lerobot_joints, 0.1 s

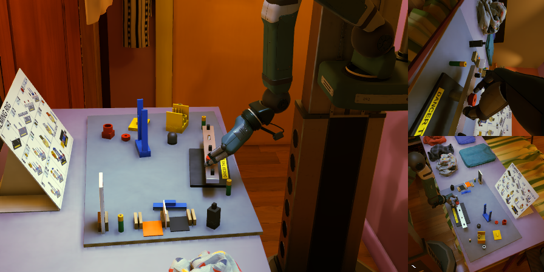R joints 74 46 137 -58 -57, 168 -443 86, -36 -58 -73, 85 -53 0, 25, tips 16 19 125, 15 74 126, 6 44 74. Torso joints 715. Base. Camera 1561 -646 885, -88 11 -46, 11 99 4
{"j1.pos": 73.7, "j2.pos": 46.2, "j3.pos": 137.4, "j4.pos": -57.7, "j5.pos": -57.0, "grip.pos": 26, "thumb_x.pos": 15.5, "thumb_y.pos": 18.7, "thumb_z.pos": 124.7, "index_x.pos": 15.4, "index_y.pos": 74.0, "index_z.pos": 125.6, "middle_x.pos": 6.4, "middle_y.pos": 43.7, "middle_z.pos": 73.9, "t1.pos": 714.8, "forward.pos": 0.0, "left.pos": 0.0, "turn_left.pos": 0.0}

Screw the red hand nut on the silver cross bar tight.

{"j1.pos": 73.8, "j2.pos": 46.2, "j3.pos": 137.4, "j4.pos": -57.6, "j5.pos": -56.9, "grip.pos": 18, "thumb_x.pos": 15.5, "thumb_y.pos": 24.7, "thumb_z.pos": 124.7, "index_x.pos": 15.4, "index_y.pos": 69.0, "index_z.pos": 125.6, "middle_x.pos": 6.3, "middle_y.pos": 43.5, "middle_z.pos": 73.6, "t1.pos": 714.8, "forward.pos": 0.0, "left.pos": 0.0, "turn_left.pos": 0.0}
